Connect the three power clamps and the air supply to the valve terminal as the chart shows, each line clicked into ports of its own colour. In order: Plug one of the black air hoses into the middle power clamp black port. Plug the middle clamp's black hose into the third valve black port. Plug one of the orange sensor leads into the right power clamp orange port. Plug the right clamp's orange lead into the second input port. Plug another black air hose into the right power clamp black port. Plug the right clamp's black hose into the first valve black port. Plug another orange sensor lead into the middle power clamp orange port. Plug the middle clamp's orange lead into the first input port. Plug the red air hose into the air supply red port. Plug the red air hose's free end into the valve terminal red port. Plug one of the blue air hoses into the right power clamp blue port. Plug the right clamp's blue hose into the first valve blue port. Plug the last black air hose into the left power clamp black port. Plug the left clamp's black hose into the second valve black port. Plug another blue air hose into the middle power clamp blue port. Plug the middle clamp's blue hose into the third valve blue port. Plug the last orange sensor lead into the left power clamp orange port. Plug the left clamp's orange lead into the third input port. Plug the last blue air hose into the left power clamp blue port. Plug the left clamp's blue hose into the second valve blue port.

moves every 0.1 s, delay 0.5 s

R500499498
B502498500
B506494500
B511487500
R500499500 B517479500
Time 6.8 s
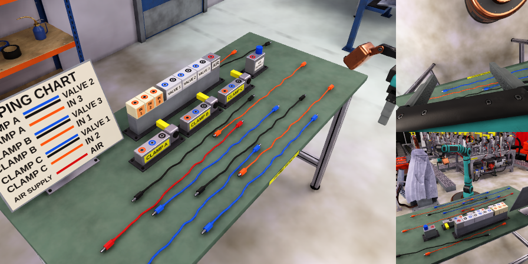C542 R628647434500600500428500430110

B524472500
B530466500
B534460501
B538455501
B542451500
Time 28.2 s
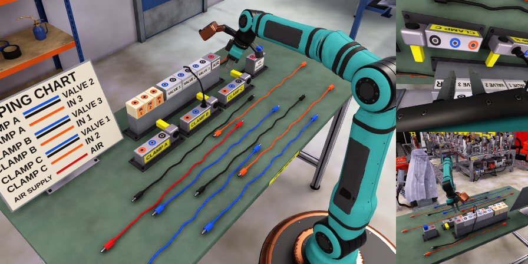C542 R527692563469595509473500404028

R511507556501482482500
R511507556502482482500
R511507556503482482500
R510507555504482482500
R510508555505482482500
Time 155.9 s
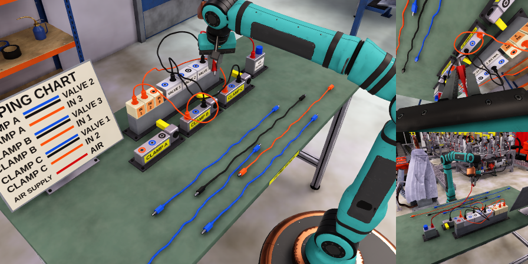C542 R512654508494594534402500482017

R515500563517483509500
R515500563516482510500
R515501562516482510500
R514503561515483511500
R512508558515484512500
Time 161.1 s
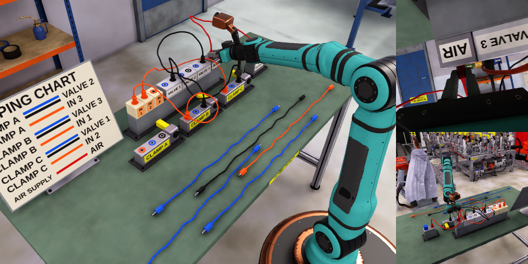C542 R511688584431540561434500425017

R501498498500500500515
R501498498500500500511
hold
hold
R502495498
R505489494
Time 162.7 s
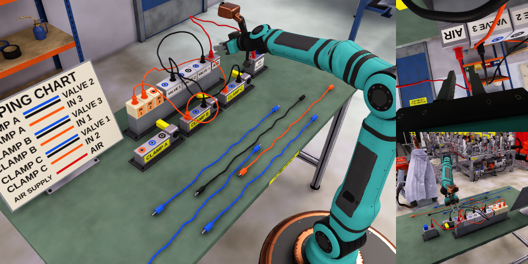C542 R519672576433548557435500424028

R531500477489483484500
R530504477491481485500
R530505478492480485500
R529507478493479485500
R529507478493479485500
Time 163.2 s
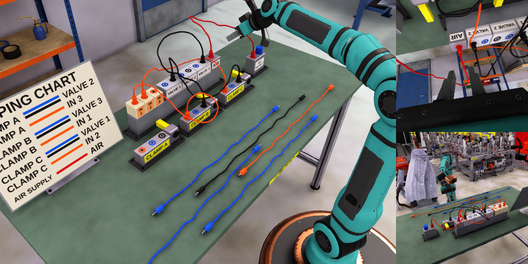C542 R532660566444572541441500419028

R529508478494479484500
R528510479495479484500
R526514480496479484500
R524518482497479484500
R521522483498479484500
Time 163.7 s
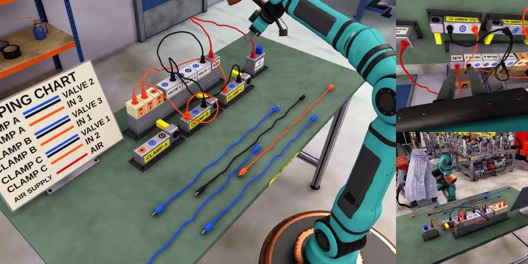C542 R544661558453586519464501407028

R519525484499479483500
R518528485500479483500
R518529486501479483500
R518529486502480484500
R518529486503480484527
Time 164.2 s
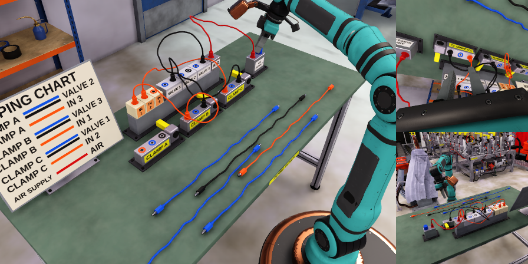C542 R555667550471596503491501400028

R517529486504480484500
R518529487505480484500
R518529487505480485500
R518529487506480485500
R518529486507480486500
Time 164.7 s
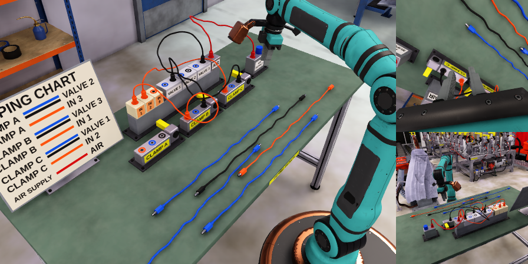C542 R563678545493600499520500402029

R517530486509480486500
R518531486510480487500
R518532487510480488500
R517536488509482489500
R514537489508484491500
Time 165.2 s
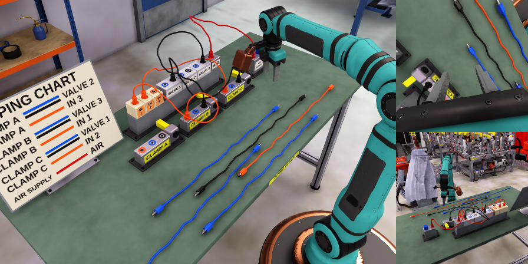C542 R570690540514599507547500412055

R510533492507488493500
R507524494505492496500
R504514497
hold
R500501499
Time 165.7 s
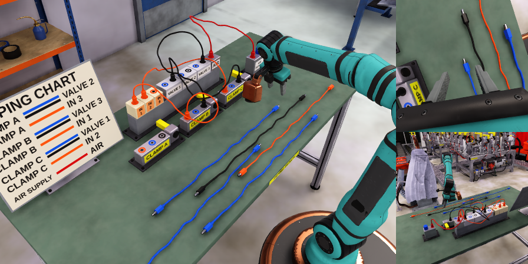C542 R577704535527593526569500428055

hold
hold
R500499499500500500469
R498503500
R496507500
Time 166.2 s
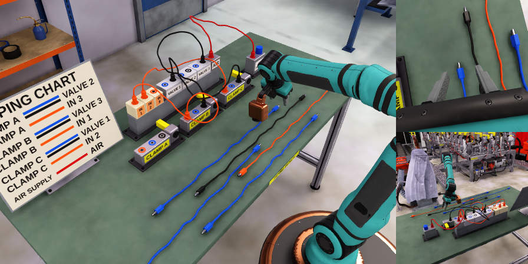C542 R579713534529590533576500434055

R495513501
R495517501
R496519501
R498518500
R500515499
R500513499
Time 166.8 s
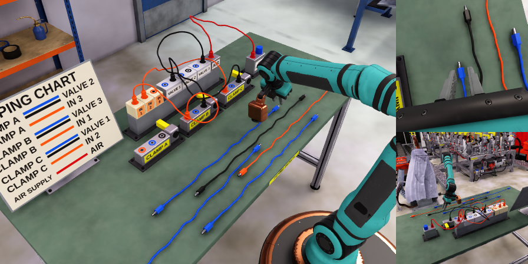C542 R578714534529590533576500434024

R501510499
R500506499
hold
R500500499
R500500499500500500476
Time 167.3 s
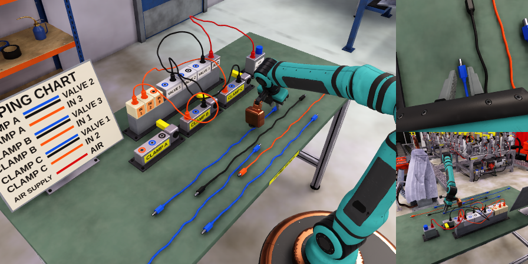C542 R577721534529590533575500434024

hold
hold
R501499500
hold
hold
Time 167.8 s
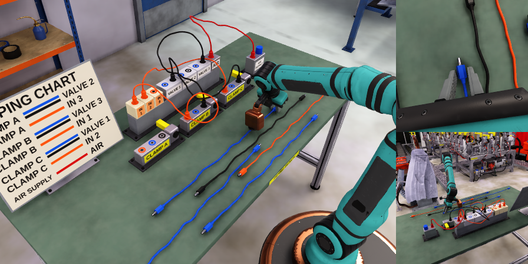C542 R577724534529590533576500434024

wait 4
R500492500499502501500
R499483500498504502500
R497472501495509505500
R495466501492513508500
R493467503490517511500
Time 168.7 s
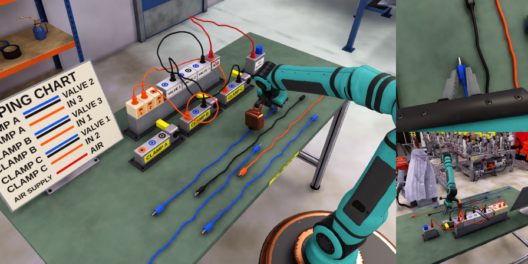C542 R577724534529590533575500434017

R492471503490518512500
R492476503490519513500
R492479503491519513500
R493480503491520514500
R492481503492519515500
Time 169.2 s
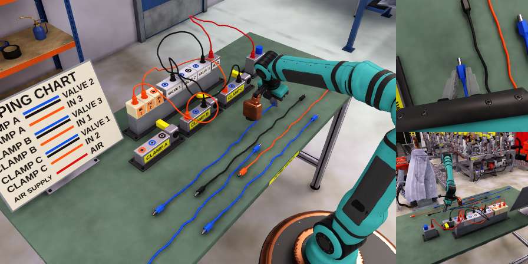C542 R575714535525594523567500425017

R492481502493520515500
R492481502494519516500
R492482502495519516500
R491482503496519516500
R490484503497520516500
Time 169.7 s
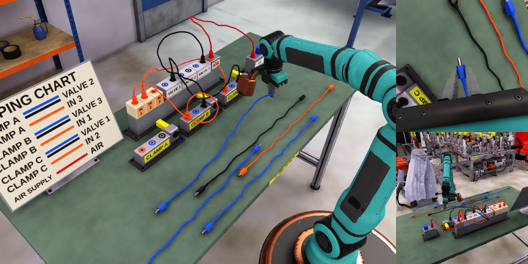C542 R572706536511599505544500410017

R488486504498520516500
R486490505499519517500
R485493505500519517500
R484496506501519517500
R483497506501520517500
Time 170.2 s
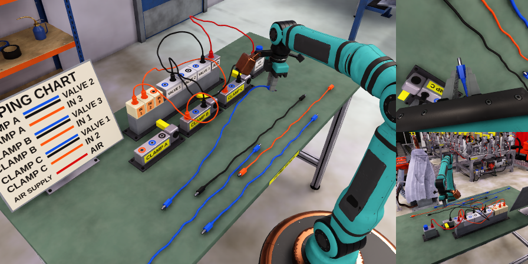C542 R568699538489599498518500402017

R482498506502520517500
R482498506503520517500
R481497506505519517500
R482496506506519516500
R482494506507519516500
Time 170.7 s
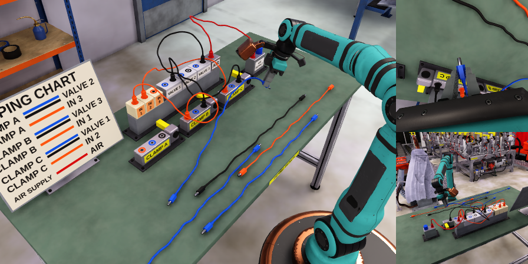C542 R562696540466594503491500400017

R483493506507519516500
R483491506508519516500
R483491506509519515500
R483492507510519515500
R481494508512517516500
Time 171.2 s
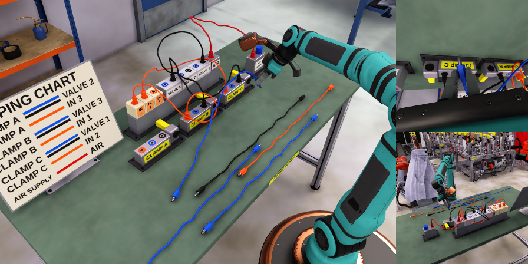C542 R555696543449584519464500407017

R478499512513513517500
R476504516514509517500
R472510521513506516500
R470514526512504513500
R472516524509502509500
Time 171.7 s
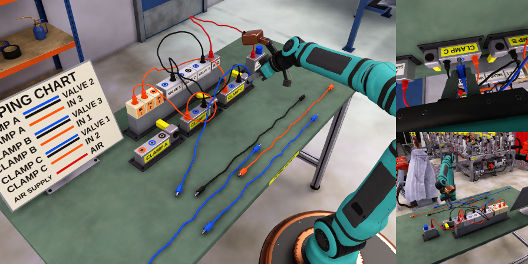C542 R547693546440568543441500419017

R479512520506501506500
R487507512
hold
hold
R500499499
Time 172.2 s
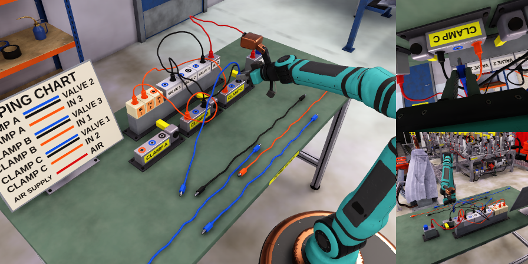C542 R536697555433546558434500424017

hold
hold
R500505499
R500511499
R500514499
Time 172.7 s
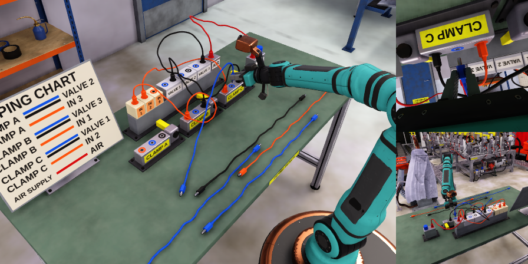C542 R533699558432542560434500425017

R500512499
R500509499
R500506499
R500504499
hold
hold
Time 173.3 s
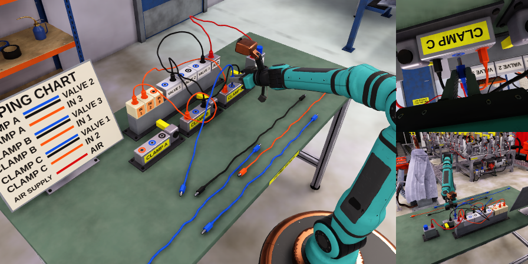C542 R533703558432542560434500425017

hold
hold
R501505499
R501510499
R501513499
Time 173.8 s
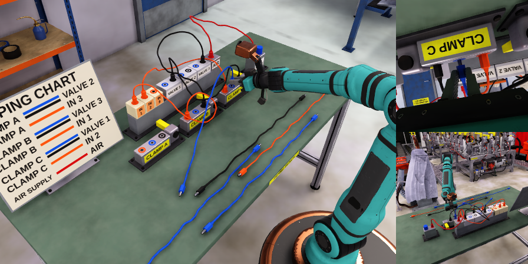C542 R532705558432542560434500425017

R501513499
R500511499
hold
hold
hold
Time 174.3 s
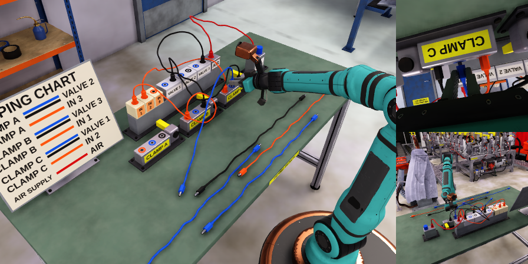C542 R533706558431541560434500425017

R500502499
R501498499
hold
hold
hold
hold
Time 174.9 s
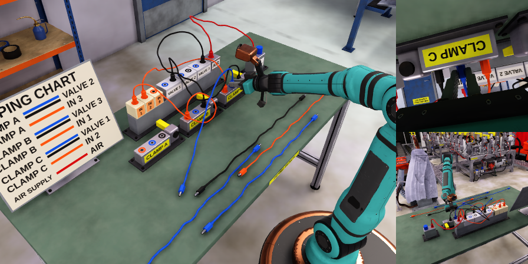C542 R533707558431541560434500425017

hold
R501497499500500500515
R501498499500500500511
R500498499
R502496497
R506490493
